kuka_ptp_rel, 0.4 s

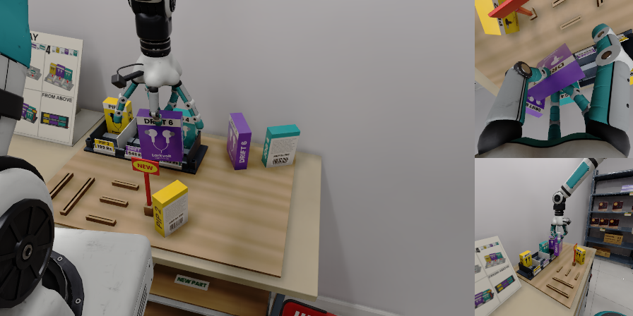R joints 2 33 102 0 45 -3, 598 -21 209, 0 -1 -100, 100 2 0, 30, tips 0 -24 146, 89 -29 145, 12 20 145, -11 20 145, -92 -30 144. Torso joints 837. Base. Camera -67 -183 637, 78 -3 -63, 3 -100 9

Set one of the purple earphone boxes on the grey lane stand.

PTP_REL {A1 -3.82, A2 6.89, A3 -21.57, A4 0.38, A5 14.44, A6 9.65}
GRIP(15.3)
SET_middle({middle_x 1.2, middle_y -0.2, middle_z 0.0})
SET_ring({ring_x -2.2, ring_y -1.4, ring_z 0.0})
SET_little({little_x 1.4, little_y 0.5, little_z -0.4})
